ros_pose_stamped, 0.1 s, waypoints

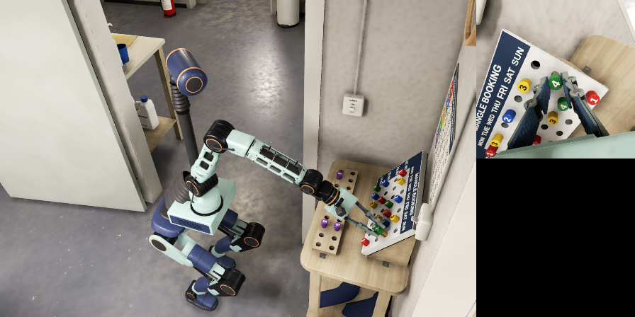R 746 -62 928, 82 0 -57, -40 -71 -58, 24. Base. Camera 748 -1003 2115, -34 65 -68, 92 38 -10
pose: {position: {x: 0.7464, y: -0.0624, z: 0.9282}, orientation: {x: -0.819, y: 0.338, z: -0.429, w: 0.178}}
gripper: {position: 0.0239}
base: {forward: 0.0000, left: 0.0000, turn_left: 0.000}

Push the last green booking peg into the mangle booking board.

pose: {position: {x: 0.7636, y: -0.0620, z: 0.9163}, orientation: {x: -0.821, y: 0.340, z: -0.426, w: 0.169}}
gripper: {position: 0.0003}
base: {forward: -0.0003, left: 0.0000, turn_left: 0.000}
